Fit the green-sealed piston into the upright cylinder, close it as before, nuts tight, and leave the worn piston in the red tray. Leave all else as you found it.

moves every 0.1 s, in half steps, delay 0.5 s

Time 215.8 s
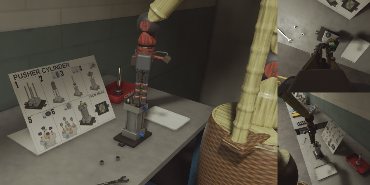C522 R514614517500600500515500599012e579465495

R501498496500582500500
R499498496500604500500
R497498495500606502510
R496498497500608502506
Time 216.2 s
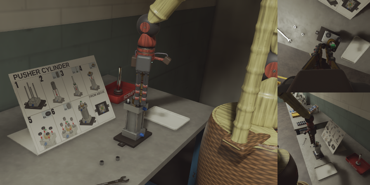C522 R514614517500600500515500599012e578465495

R496498497500600502500
R498496500500566500500
R503496496500524500500
R506498481500490500500
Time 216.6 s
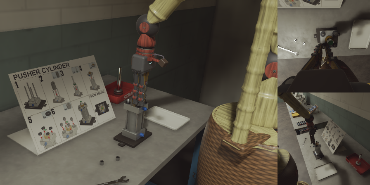C522 R514614516500600500571500571012e578465495

R510502467500474502500
R521504477500466502500
R528502503500466500500
R510500534500478500500
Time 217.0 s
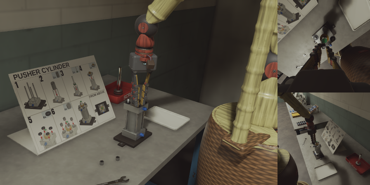C522 R513614516500600500595499530018e578465494

R485498548
R475500534
R478498506
R500498469
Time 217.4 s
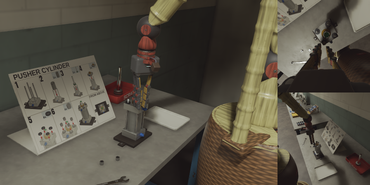C522 R516616513500600500587500549018e580465493

R521496451
R531496463
R528496493
R506496532
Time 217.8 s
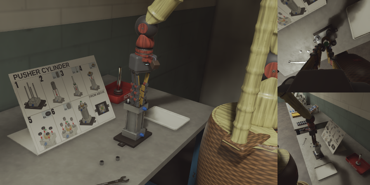C522 R512616518500600499585500552018e576466496

R484498550
R473498536
R479498504
R500496467
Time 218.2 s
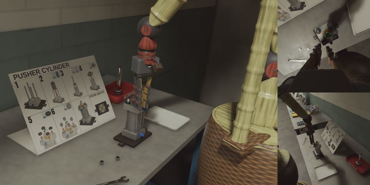C522 R516616512500600501585500552018e579465493

R521494451
R531494463
R527496495
R508498534
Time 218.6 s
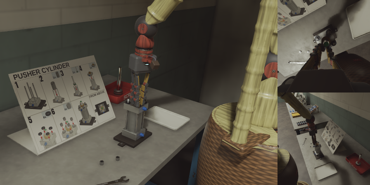C522 R512616518500600500585500552018e576466496

R484498550
R473498536
R479498504
R500496467
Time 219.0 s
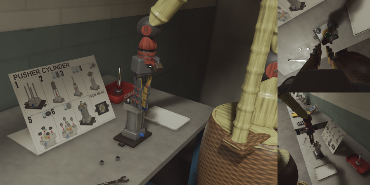C522 R516616512500600501585500552018e580465493

R522496449
R531496463
R527496495
R506498534
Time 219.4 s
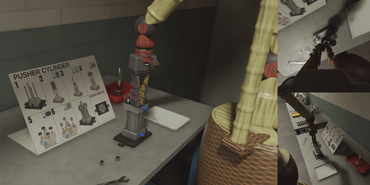C522 R512616518500600500585500552018e576466496

R484498550
R473498536
R479498504
R500496467
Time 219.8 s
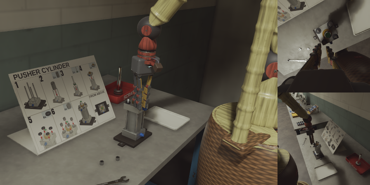C522 R516616512500600501585500552018e580465493

R524496450
R531494463
R527496495
R506498534
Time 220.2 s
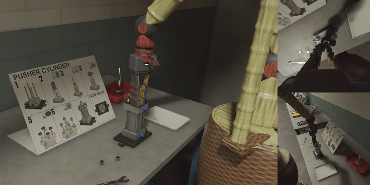C522 R512616518500600500585500552018e576466496

R484498550
R471498535
R479498504
R500496469
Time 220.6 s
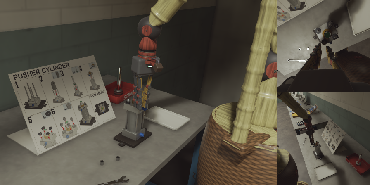C522 R516616512500600501585500552018e580465493

R524496450
R531496463
R528496493
R506496534
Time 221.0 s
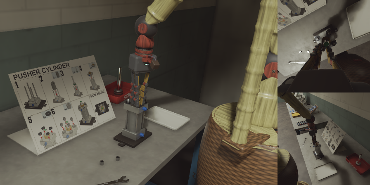C522 R512616518500600500585500552018e576466496

R483498550
R473498536
R480498507
R500496467
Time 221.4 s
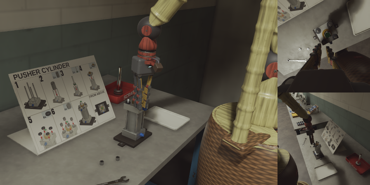C522 R516616512500600501585500552018e580465493

R522496449
R531496463
R527496495
R506496534
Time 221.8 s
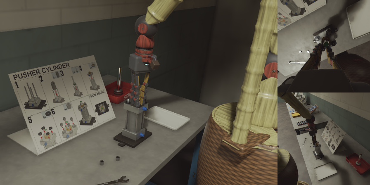C522 R512616518500600499585500552018e576466496

R484498550
R473498536
R479498504
R500498469
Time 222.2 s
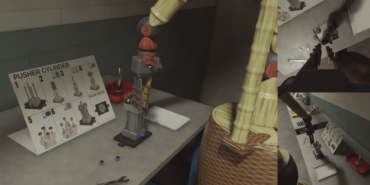C522 R516616512500600501585500552018e580465493

R521496451
R531494463
R528496491
R507498530
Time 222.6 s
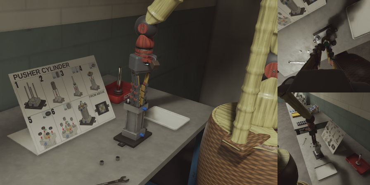C522 R512616518500600500585500552018e576466496

R484498550
R468500543
R460500531
R467500524
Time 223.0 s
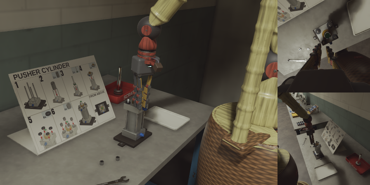C522 R516616512500600501585500552018e580465493

R487500504
hold
hold
hold
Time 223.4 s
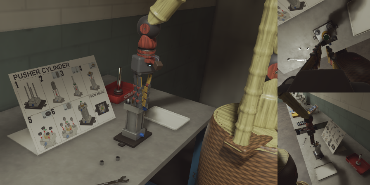C522 R513615517501600498585500553018e575466496

R511494472
R523494453
R532496461
R529496485
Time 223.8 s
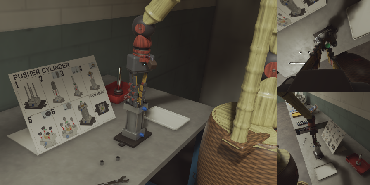C522 R511616518501600500585499552019e575467496

R509496528
R484496550
R470498539
R476500510
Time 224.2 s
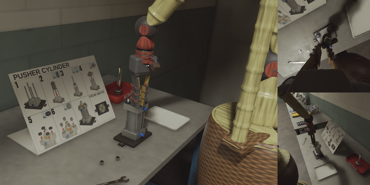C522 R515616513500600502585499552018e579465493

R497498475
R516494460502496500500
R521494473502474502500
R514496501500446500500
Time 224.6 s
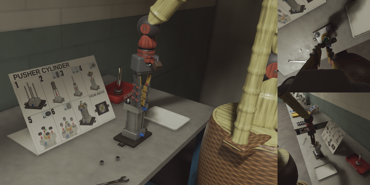C522 R513616518500600500585500552018e577466496

R507498518500426500500
R501498518500422500500
R500496510500446500500
hold
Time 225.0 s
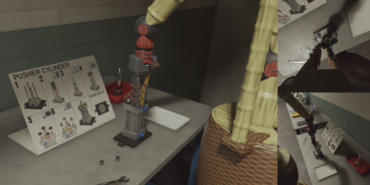C522 R514616514500600501582500558018e578465494

R503496496500496500500
hold
hold
hold
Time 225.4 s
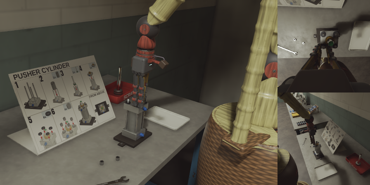C522 R514616517500600500546500589018e578466495

R504498499500504500482
R504498499500506500500
hold
R502496498
hold
